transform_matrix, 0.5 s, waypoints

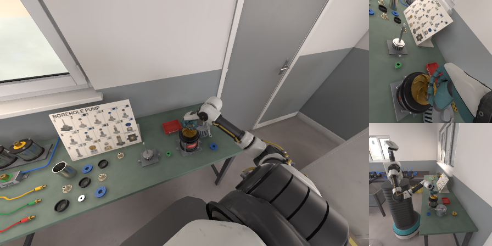R 442 -360 171, -1 0 -100, 89 46 -1, 0, tips 16 37 105, 20 58 107, 7 45 63, -10 41 57, -22 41 52. Base. Head -35 45. Camera 61 -53 716, 57 -40 -71, -57 -82 0
matrix: -0.457 0.890 -0.007 0.442 0.890 0.457 -0.002 -0.360 0.001 -0.007 -1.000 0.171; gripper: 0.000; thumb: 0.016 0.037 0.105; index: 0.020 0.058 0.107; middle: 0.007 0.045 0.063; ring: -0.010 0.041 0.057; little: -0.022 0.041 0.052
base: 0.000 0.000 0.000
head: -0.611 0.786

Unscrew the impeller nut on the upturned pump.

matrix: -0.945 0.328 -0.003 0.445 0.328 0.945 0.005 -0.357 0.004 0.004 -1.000 0.172; gripper: 0.002; thumb: 0.016 0.034 0.105; index: 0.019 0.060 0.107; middle: 0.007 0.044 0.063; ring: -0.010 0.042 0.056
base: 0.000 0.000 -0.001
